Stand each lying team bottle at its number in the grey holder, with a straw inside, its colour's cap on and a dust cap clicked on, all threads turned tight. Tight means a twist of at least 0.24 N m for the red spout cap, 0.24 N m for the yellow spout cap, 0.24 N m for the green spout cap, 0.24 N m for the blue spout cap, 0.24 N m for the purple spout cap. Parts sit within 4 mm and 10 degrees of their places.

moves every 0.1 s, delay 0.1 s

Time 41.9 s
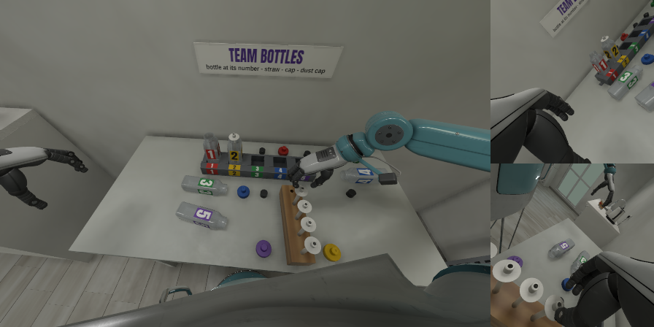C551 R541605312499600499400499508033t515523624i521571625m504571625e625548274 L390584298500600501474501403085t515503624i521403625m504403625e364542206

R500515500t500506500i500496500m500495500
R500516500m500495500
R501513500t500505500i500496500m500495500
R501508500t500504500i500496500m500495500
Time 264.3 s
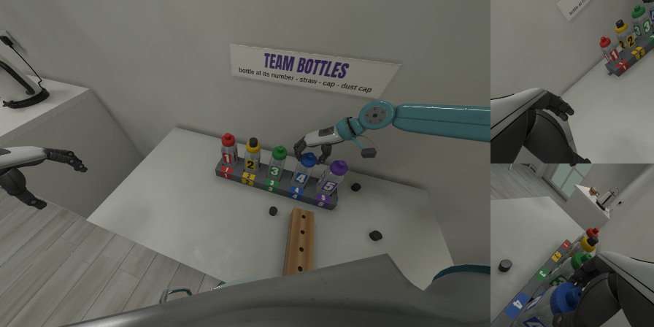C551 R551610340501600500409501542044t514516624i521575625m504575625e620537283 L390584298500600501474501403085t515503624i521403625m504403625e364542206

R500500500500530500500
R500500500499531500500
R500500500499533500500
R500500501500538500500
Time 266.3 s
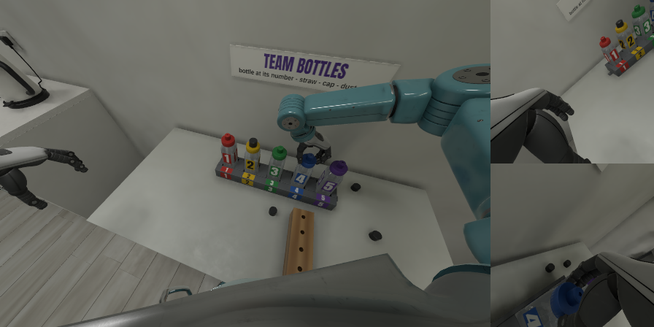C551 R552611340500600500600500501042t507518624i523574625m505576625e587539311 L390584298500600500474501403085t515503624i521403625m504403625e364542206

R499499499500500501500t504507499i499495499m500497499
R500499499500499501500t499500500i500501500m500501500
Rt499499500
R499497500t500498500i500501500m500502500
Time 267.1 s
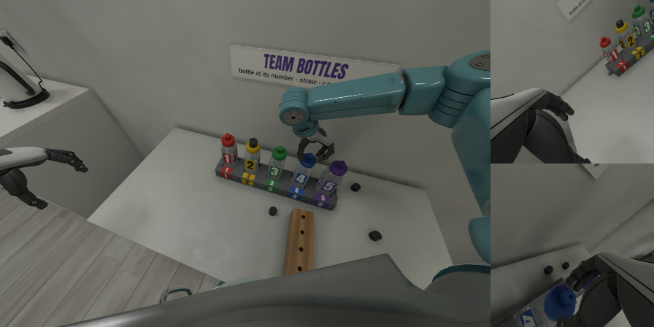C551 R552602340500600500600500503054t508512624i523580625m505581625e589529309 L390585298500600501474501403085t515503624i521403625m504403625e364542206

R533473498499490500500t505497501e533484478
R543483498499485499500t503500500
R547493497499483499500t502501500
R547498498499483499500m499500500
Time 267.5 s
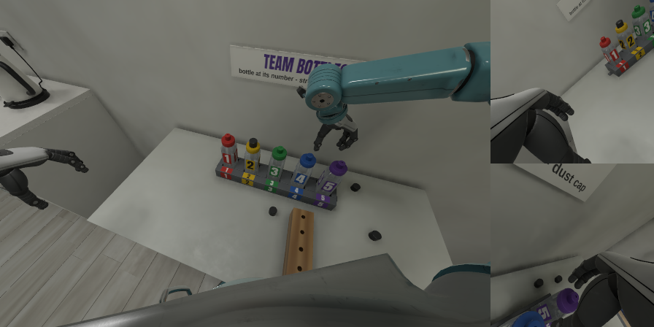C551 R568592339500600499598500521062t514508624i522585625m505585625e605525298 L390585298500600500474501403085t515503624i521403625m504403625e364542206

R547502498499482500500t501500500
R547504498499482500500
R546506499500482499500
R545508500500482499500
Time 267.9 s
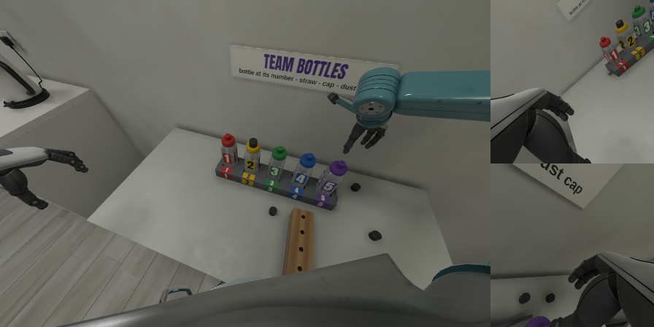C551 R588593339501600497589501545062t515508624i522585625m504585625e622532280 L390585298500600501474501403085t515503624i521403625m504403625e364542206

R542515500500482499500
R538521500500482500500
R532530499501482500500
R525537499501482500500
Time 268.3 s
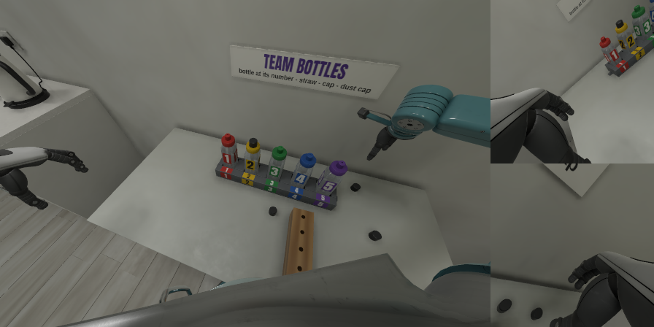C551 R605601339501600497574501568062t515508624i522585625m504585625e629541262 L390585298500600501474501403085t515503624i521403625m504403625e364542206

R518541500501482500500
R512542500501482501500
R509544500501482501500
R507545500501482501500
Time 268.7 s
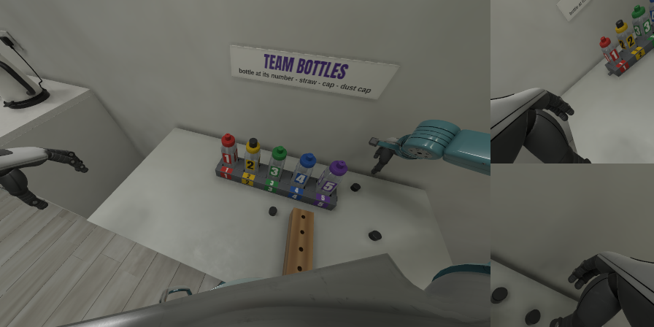C551 R613618339501600499553500585062t515508624i522585625m504585625e631544257 L390585298500600501474501403085t515503624i521403625m504403625e364542206

R504547500501484501500
R503548500501488501500
R501542500500493501500e493505521
R500531500500497501500e494508516
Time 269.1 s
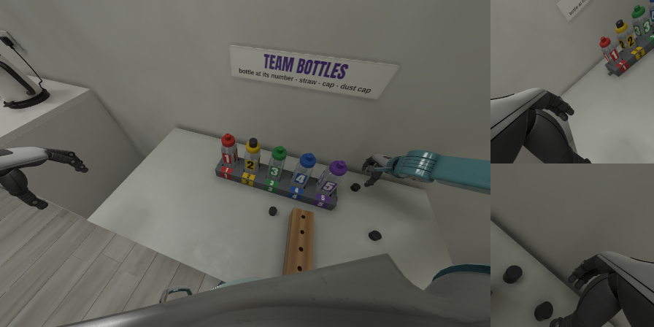C551 R615639338501600500534500594062t515508624i522585625m504585625e629545265 L390585298500600501474501403085t515503624i521403625m504403625e364542206

R499517500e496506508
hold
hold
hold
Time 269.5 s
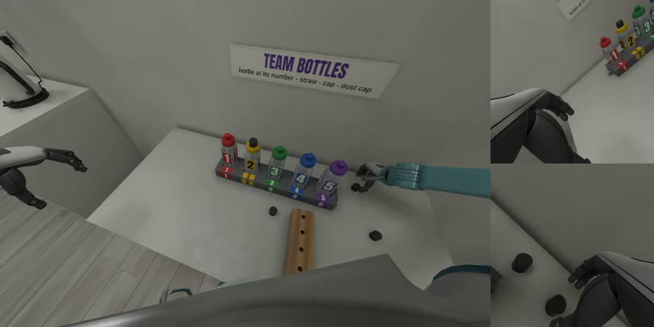C551 R615645338500600500532500595062t515508624i522585625m504585625e628546267 L390584298500600501474501403085t515503624i521403625m504403625e364542206

R499509500t500503500i500497500m500497500
R499518500t500505500i500495500m500495500
R499519500t500505500i500495500m500495500
R500515500t500505500i500495500m500495500
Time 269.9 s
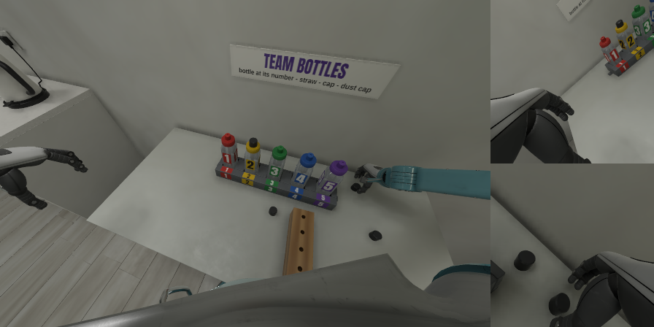C551 R614649338500600500532500595055t515511624i522582625m504582625e626548270 L390584298500600500474501403085t515503624i521403625m504403625e364542206

R500508500t500504500i500495500m500495500
Rt500504500i500495500m500495500
Rt500504500i500495500m500495500
Rt500504500i500495500m500495500
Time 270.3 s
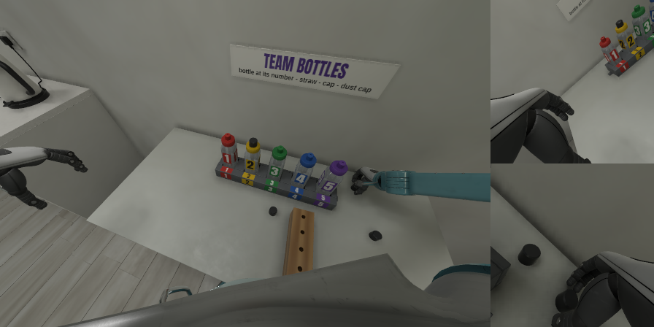C551 R614652338500600500532500595044t515516624i522576625m504575625e626549272 L390584298500600501474501403085t515503624i521403625m504403625e364542206

Rt500504500i500495500m500495500
Rt500504500i500495500m500495500
Rt500504500i500495500m500495500
Rt500504500i500495500m500495500
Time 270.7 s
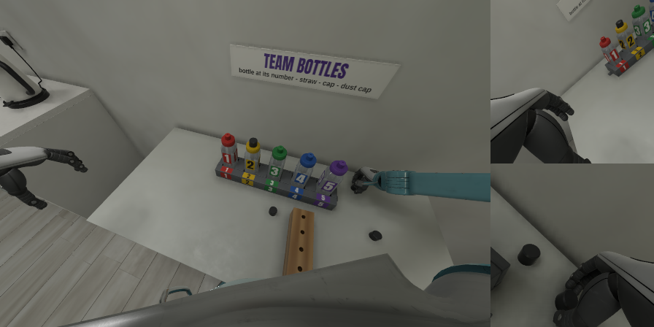C551 R614652338500600500532500595035t515520624i522570625m504570625e626549272 L390584298500600501474501403085t515503624i521403625m504403625e364542206

Rt500504500i500495500m500495500
Rt500504500i500495500m500495500
R500499500t500502500i500495500m500497500
R500491500i500499500m500499500
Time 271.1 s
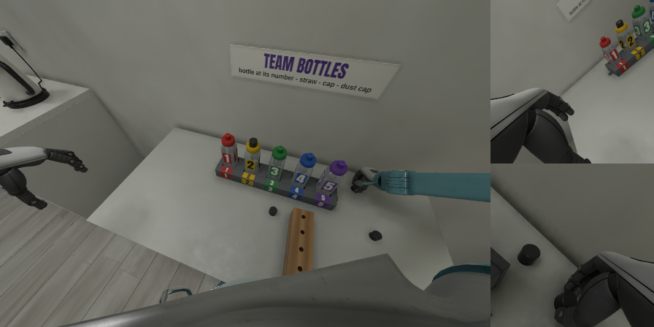C551 R614652338500600500532500595026t515524625i522565625m504565626e626549272 L390584298500600501474501403085t515503624i521403625m504403625e364542206

R500481500500499500500t500509498i499496498m500497498
R499468500500497500500t501516496i499492497m500495498
R499461500500495500500t502520494i499489496m501493497
R499473500500495500500t502519495
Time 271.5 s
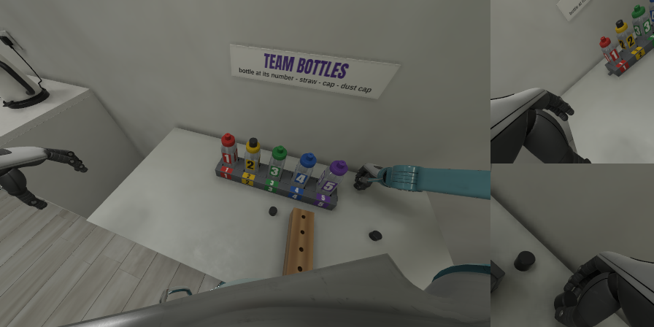C551 R614642339500600500530500595023t515525624i521563625m504564625e629545263 L390584298500600501474501403085t515503624i521403625m504403625e364542206

R499490500m501492497
Rt501518495
hold
R500497499500499500500
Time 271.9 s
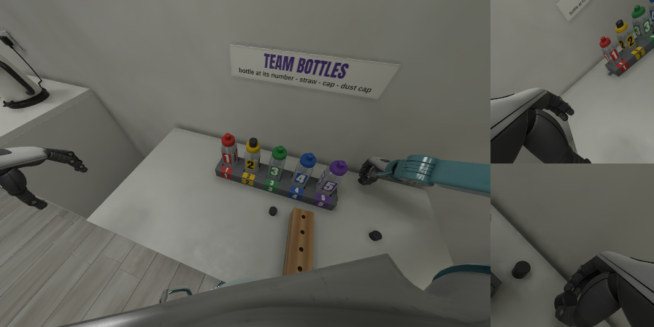C551 R614637338500600500527500596023t515526624i521563625m504564625e630544261 L390584298500600500474501403085t515503624i521403625m504403625e364542206

R498480499500493500500
R495460500500486500500
R492451499500482500500
R488452498500481499500
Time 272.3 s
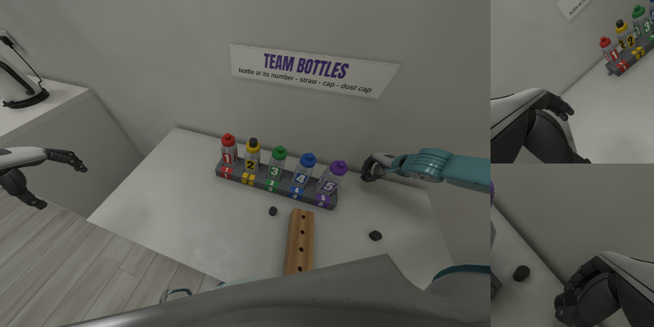C551 R613628338500600500517500599023t515526624i521563625m504564625e631543255 L390584298500600500474501403085t515503624i521403625m504403625e364542206

R481456497500482499500
R474460496500482500500
R467466495500481500500
R461471494500481500500
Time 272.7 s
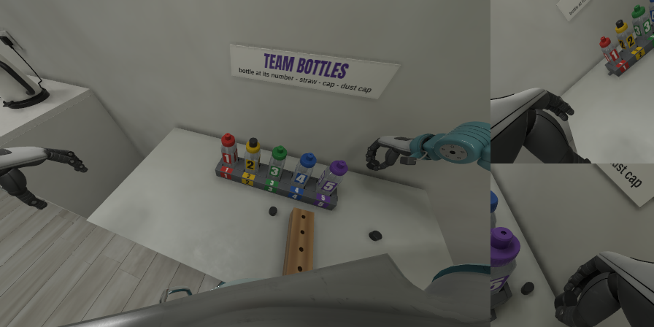C551 R603607337501600501486500599023t515526624i521563625m504564625e632540247 L390584298500600501474501403085t515503624i521403625m504403625e364542206

R457476493499482501500
R456479493499483501500
R458484493500487501500
R463489493500492500500
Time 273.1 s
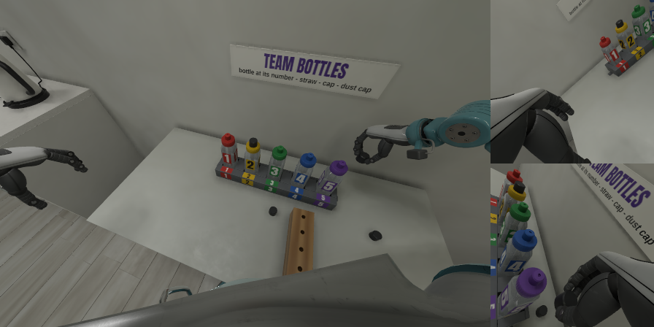C551 R585597334500600500461500592023t515526624i521563625m504564625e632540251 L390584298500600500474501403085t515503624i521403625m504403625e364542206

R474498495500496500500
R486505498
R495505499
R498502500
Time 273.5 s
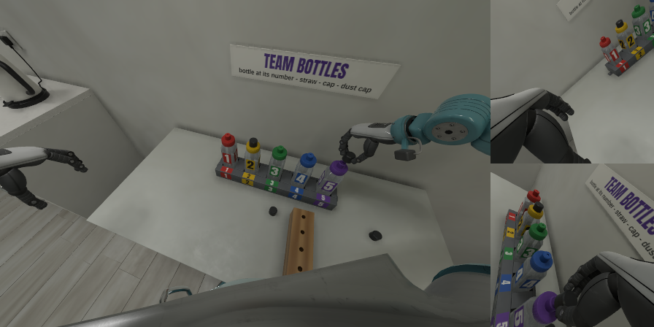C551 R575597332500600500456500590023t515526624i521563625m504564625e631540254 L390584298500600500474501403085t515503624i521403625m504403625e364542206

hold
hold
R499501500501500499500
R498502500501500498500
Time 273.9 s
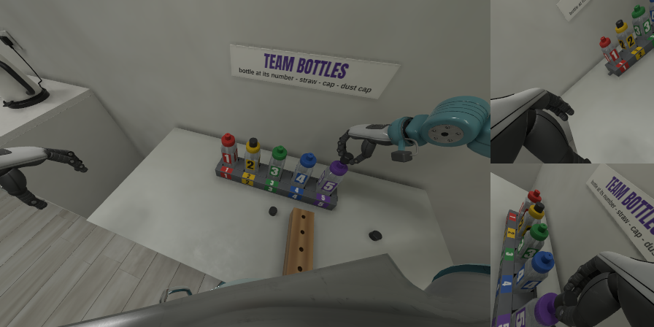C551 R575597332500600500456500590023t515526624i521563625m504564625e631540254 L390584298500600501474501403085t515503624i521403625m504403625e364542206

R498506500501500498500
R499509500
R500512500
R501513500
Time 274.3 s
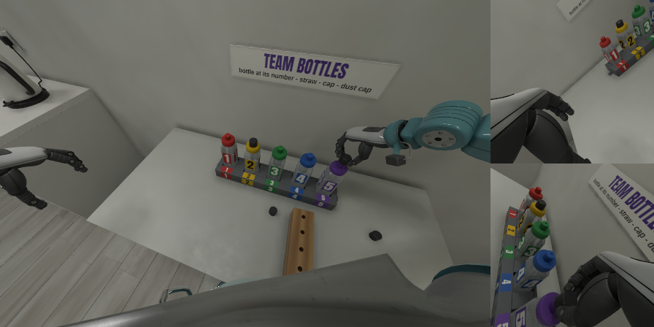C551 R574599332503600502456500590023t515526624i521563625m504564625e631540255 L390584298500600501474501403085t515503624i521403625m504403625e364542206

R500512500
R500509500
R500505500
hold
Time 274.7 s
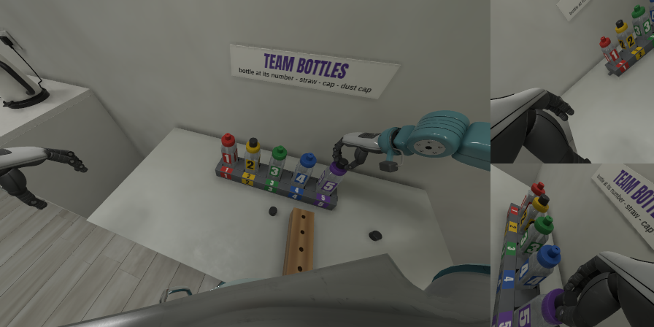C551 R574604332502600502456499590023t515526624i521563625m504564625e631541256 L390584298500600501474501403085t515503624i521403625m504403625e364542206

hold
Rt500509498i500495499m500496499
R500500500t501500500i500499500m500499500
Rt500499500i500501500m500501500
Rt500499500i500502500m500502500
Rt500499500i500502500m500503500
Rt500498500i500503500m500503500
Rt500495500i500507500m500507500
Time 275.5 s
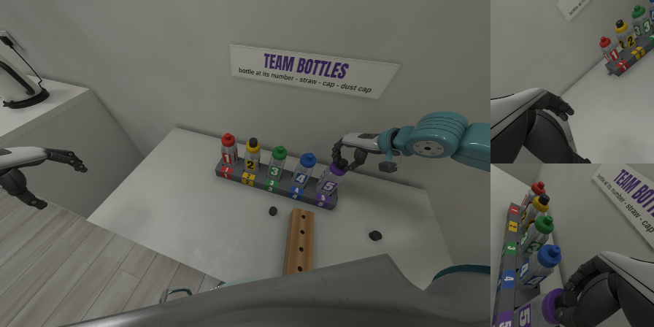C551 R574604332503600502456500590028t516523624i521566625m504567626e631541256 L390584298500600501474501403085t515503624i521403625m504403625e364542206

Rt500496500
Rt500499500i500505500
hold
hold
R501499500499500501500
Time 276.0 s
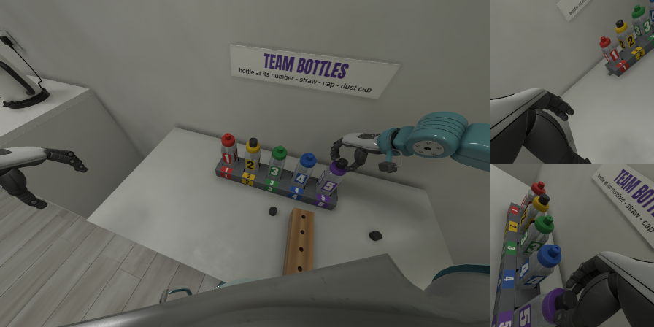C551 R574604332503600502456500590038t515520624i521573625m504573626e631541256 L390584298500600501474501403085t515503624i521403625m504403625e364542206

R501495499
R502489499499500502500
R503486496499500502500
R504488493
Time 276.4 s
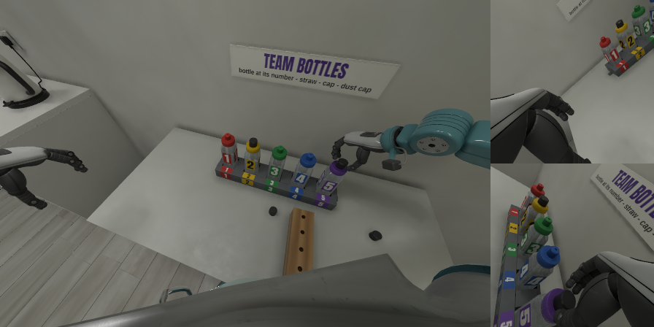C551 R575601331500600500456500590038t515520624i521573625m504573626e631540254 L390584298500600501474501403085t515503624i521403625m504403625e364542206

R505494489e502503485 Le500499500
R506499487
R505505489
R503513494
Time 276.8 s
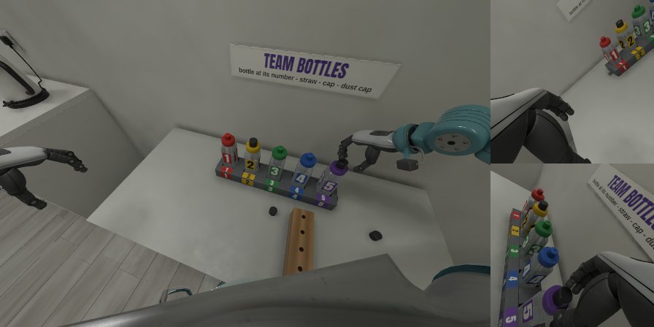C551 R577599327500600500456500590038t515520624i521573625m504573626e632540248 L390584298500600500474501403085t515503624i521403625m504403625e364541206

R501517498
R501521498
R502522497i500502501m500502501
Rm500504502
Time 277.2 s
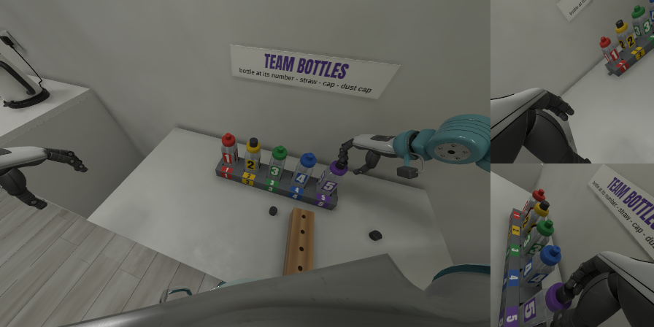C551 R577601327499600504456496590035t515520624i521570624m504570624e633540248 L390584298500600501474501403085t515503624i521403625m504403625e364541206

R503515496i500504502m500505502
R503504497i500505502
R502497500i500505502m500505502
R499495505m500503502
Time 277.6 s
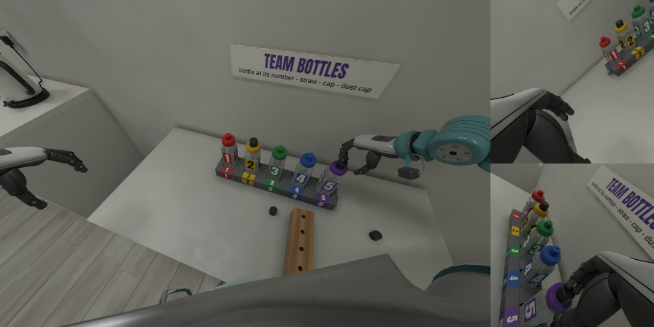C551 R578600326499600502456498590038t515520624i521574625m504574625e632540247 L390584298500600500474501403085t515503624i521403625m504403625e364541206

R495495510i500501501m500501501
R493498513i500498500m500498500
R494504512
R496510508i500498499m500498499
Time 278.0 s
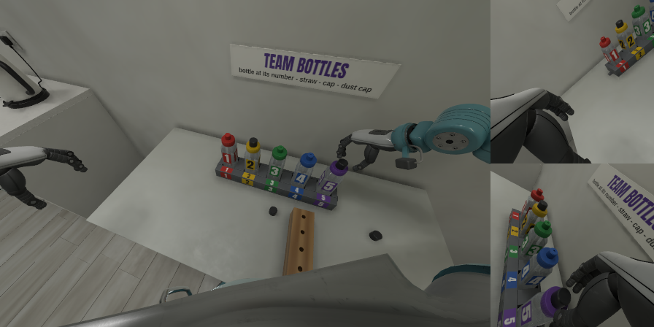C551 R576599330500600500456500590040t515520624i521575626m504575626e632540252 L390584298500600501474501403085t515503624i521403625m504403625e364541206

R499510503
hold
R500501500
hold
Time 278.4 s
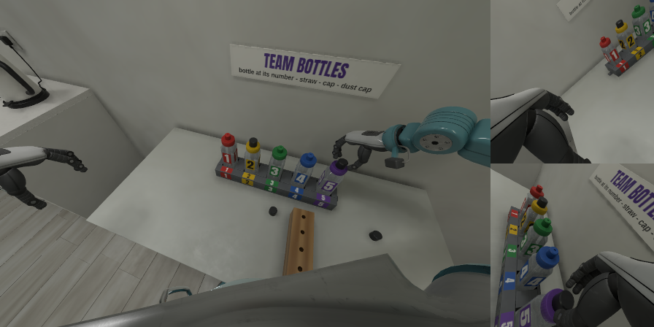C551 R575602331500600500456500590038t515520624i521573625m504573625e631541255 L390584298500600501474501403085t515503624i521403625m504403625e364541206

hold
hold
R499503500t500504500i500495500m500495500
R499505500
R499504500t500504500i500495500m500495500
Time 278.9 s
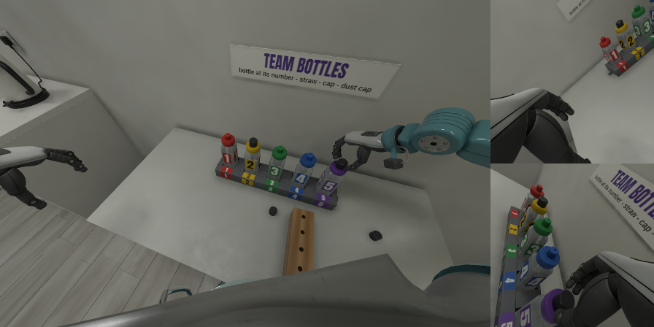C551 R575603332500600500456500590034t516522624i521571625m504571625e631541255 L390584298500600501474501403085t515503624i521403625m504403625e364541206

R500502500t500504500i500495500m500495500
Rt500504500i500495500m500495500
Rt499504500i500495500m500495500
Rt500503499i500498499m500499499
R500498500t500511497i500494498m500497498
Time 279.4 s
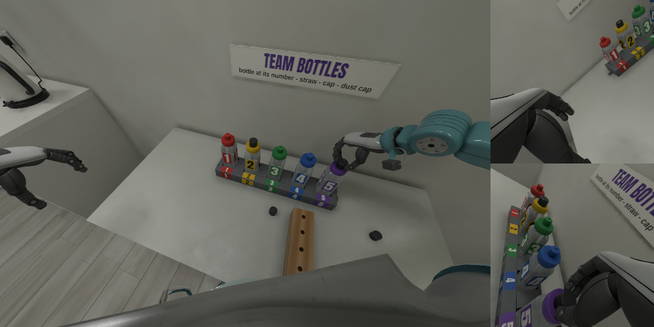C551 R575603332500600500456500590025t515525625i521565626m504565626e631541255 L390584298500600501474501403085t515503624i521403625m504403625e364541206

R500495500t501518495i499491497m500495498
Rt501518495i499489497m500494498
Rt502518495m501493497
Ri500488496
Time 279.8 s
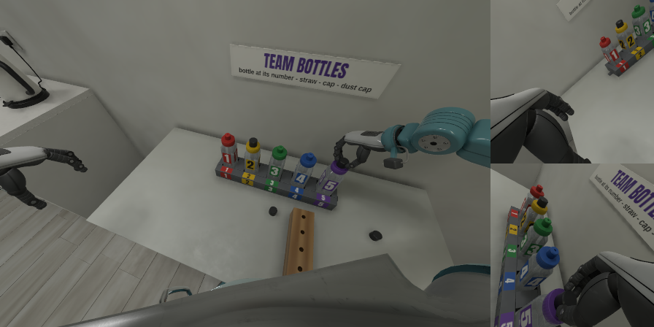C551 R575602332500600500456500590023t515527624i521565625m504566625e631541255 L390584298500600501474501403085t515503624i521403625m504403625e364541206

hold
Rm500493498
hold
Rt501517495i499490497
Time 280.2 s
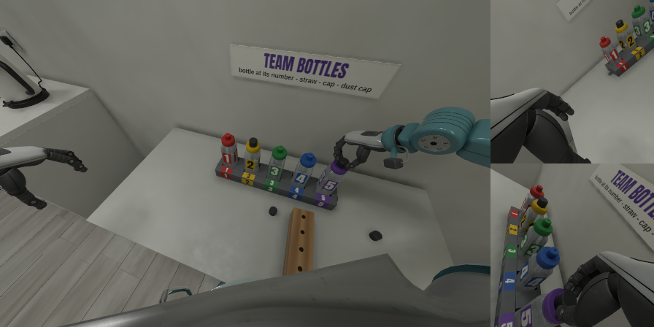C551 R575602332500600500456500590023t516527624i522564625m504565625e631541255 L390584298500600501474501403085t515503624i521403625m504403625e364541206

R500501500t501508498i499495499m500497499
R500504500t500499500i501500500m501500500
R500504500i500501500m500501500
Rt500499500i500502500m500502500
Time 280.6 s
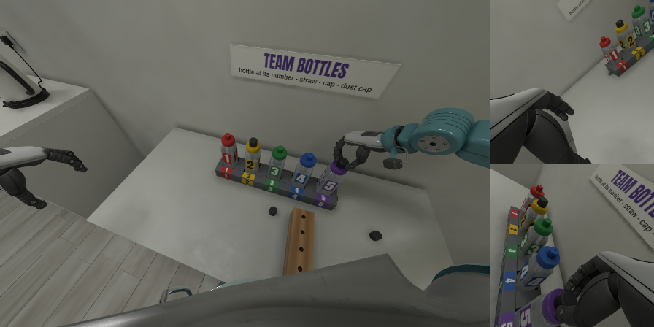C551 R575603332500600500456500590025t516525624i522565625m504566625e631541255 L390584298500600501474501403085t515503624i521403625m504403625e364541206

R501490499t500499500i500502500m500503500
R502474498500499500500t500497500i500503500m500504500
R506468494501498500500t500491500i500510500m500509500
R513473488503497499500t500491500i500511500m500510500
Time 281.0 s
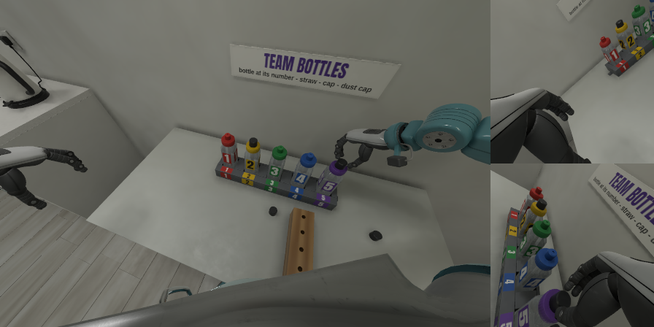C551 R575598331500600500456500590029t515524624i522567625m504569626e631540254 L390584298500600500474501403085t515503624i521403625m504403625e364541206

R523487479506494499500e503503458
R532504470508492499500e499506443
R536517466508491499500
R536525465506491498500i499501500
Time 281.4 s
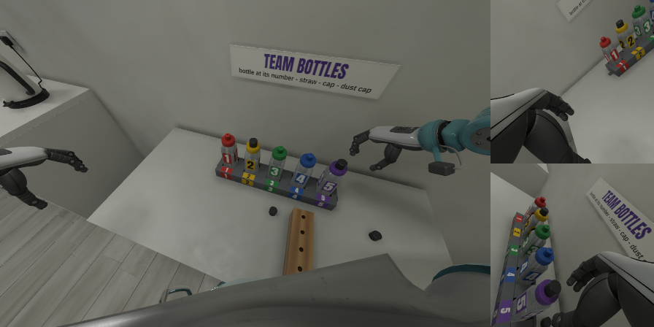C551 R586594321501600510447492585048t515515624i522578625m504579626e631541230 L390584298500600501474501403085t515503624i521403625m504403625e364541206

R535529466504492499500e489502453
R532532465502493499500e487510461
R529534465500494499500
R526536466498494500500
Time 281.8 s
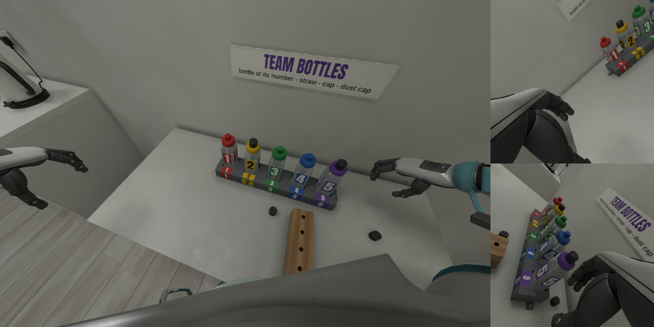C551 R599605308500599515439488578049t515515624i521579625m504579626e628543216 L390585298500600501474501403085t515503624i521403625m504403625e364541206

R522539468495496500500
R519544472493497499500
R514548478492498499500
R510551485491500500500
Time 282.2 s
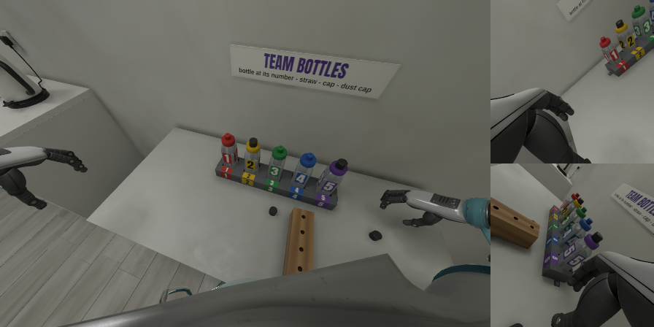C551 R610624293499600508434494575049t515515624i521579625m504579626e625549209 L390584298500600501474501403085t515503624i521403625m504403625e364541206

R506548492493500500500e505515517
R503539496e502518513
R501524498499500499500e501512509
R500510500e501504505
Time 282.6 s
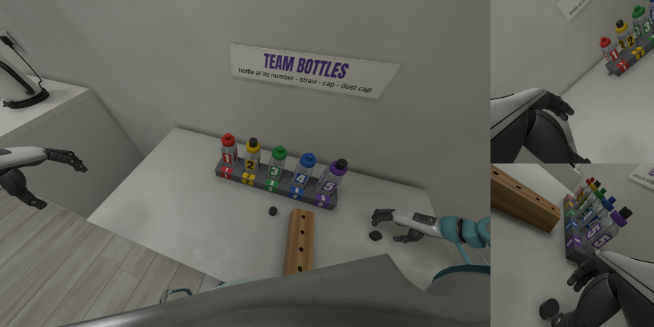C551 R612642289499600500434499575049t515515624i521579625m504579626e626555214 L390584298500600501474501403085t515503624i521403625m504403625e364541206

R500502500e500500500
hold
hold
hold
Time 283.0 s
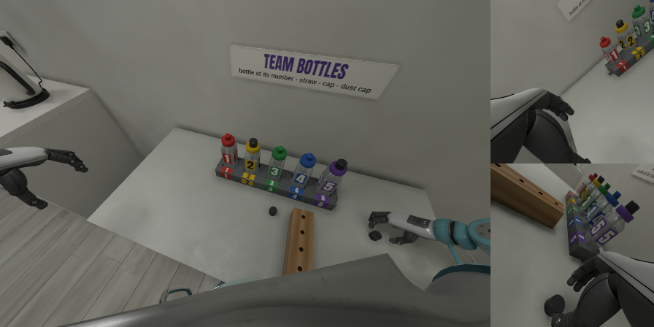C551 R612645289500600500434500575049t515515624i521579625m504579626e626556215 L390585298500600501474501403085t515503624i521403625m504403625e364541206

R500509500t500504500i500497500m500496500
R499518499t500505500i500495500m500495500
R500518500t500505500m500495500e496516501
R500514500t500504500i500495500m500495500e480540485
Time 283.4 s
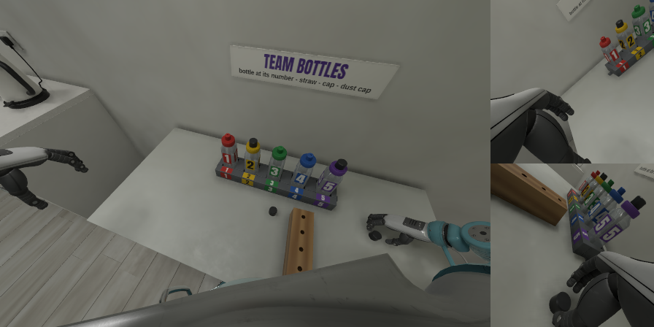C551 R612650289500600500434500575040t516519624i521575625m504574626e625560216 L390585298500600500474501403085t515503624i521403625m504403625e364541206

R499509499t500504500i500495500m500494500e478539483
R499504499t500504500i500495500m500494500e488519492
Rt500504500i500495500m500494500
Rt499504500i500495500m500494500
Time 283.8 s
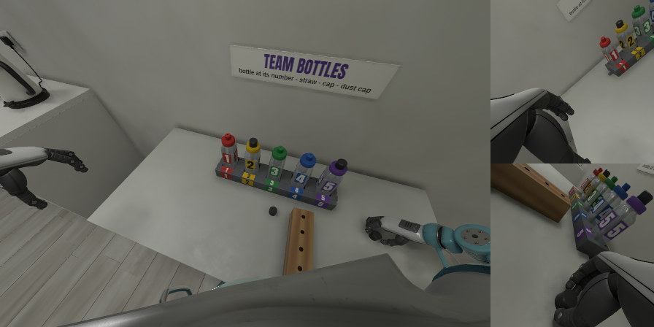C551 R612653289500600500434500575030t516523624i521569625m504567626e619570212 L390584298500600501474501403085t515503624i521403625m504403625e364541206

Rt499504500i500495500m500494500
Rt500499500i500495500m500499500
R500499500i500495500m500500499
R500491500t500508498i500497499m500497498
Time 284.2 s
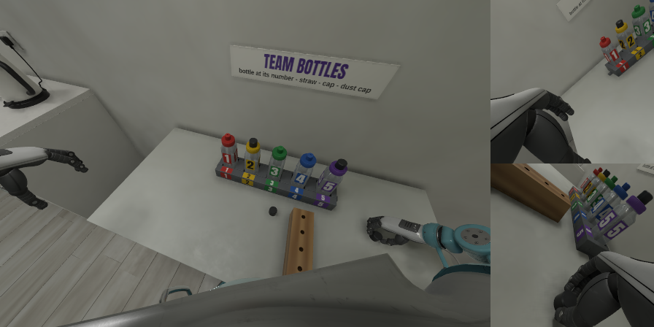C551 R612653289500600500434500575026t515523625i521564626m504565626e619570212 L390585298500600501474501403085t515503624i521403625m504403625e364541206

R499481501t501515497i500495498m500494498
R497469501500502502500t501512498i500497499m500496499
R495461502500503503500t501511498i500495498m500495499
R495471502499502503500t501512497i500493498
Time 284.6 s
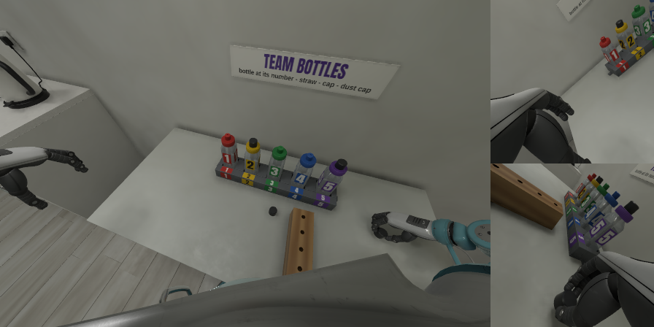C551 R610640290498600500436499577024t516525624i521564625m504564626e621564209 L390585298500600501474501403085t515503624i521403625m504403625e364541206

Rt500514497i500492498m500494498
R500499501t500513497
hold
R499498500
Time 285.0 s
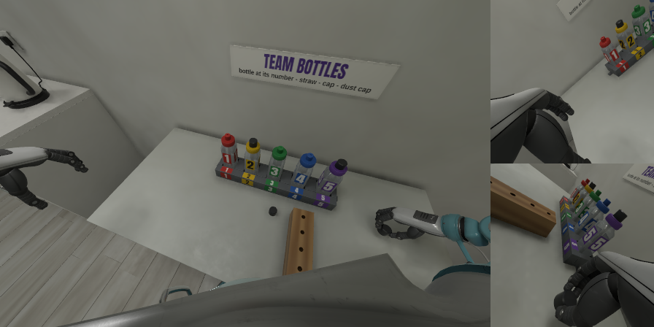C551 R610637290496600499436498577023t515526624i522564625m504564626e621562209 L390584298500600500474501403085t515503624i521403625m504403625e364541206

R491482504500503503500e503489499
R481465509500507508500e505481499
R472460512500508509500e505480499
R466463514500508507500t501515496i499492497m501493497e504485500
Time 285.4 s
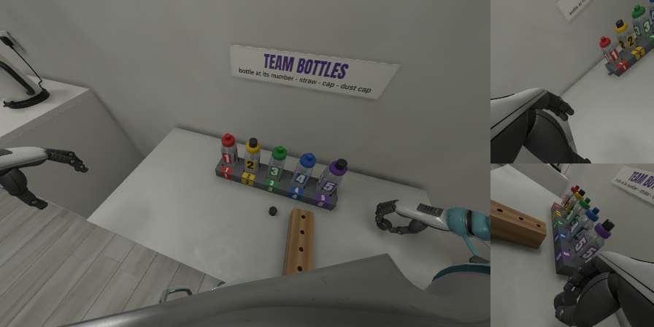C551 R602625293488599500443493582023t515526624i522564625m504564626e623556208 L390584298500600500474501403085t515503624i521403625m504403625e364541206

R461468516500507505500t501516496i499490497e506487506
R458472518500506503500t501518495i499489496m501492497e509488514
R456474521500505501500e511493524
R456476523500505500500i499490497e512498532
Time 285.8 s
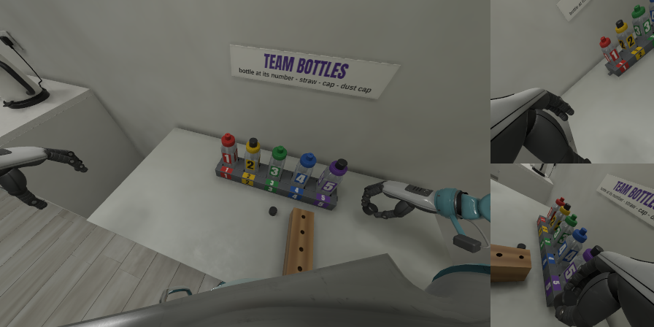C551 R584612301484599501451492587023t515526624i521563625m504564625e626551214 L390584298500600501474501403085t515503624i521403625m504403625e364541206

R458477526500505497500e513500544
R460478530499504495500e514499558
R462479535499503493500
R465481539499502492500t501516496i500491497m500493497
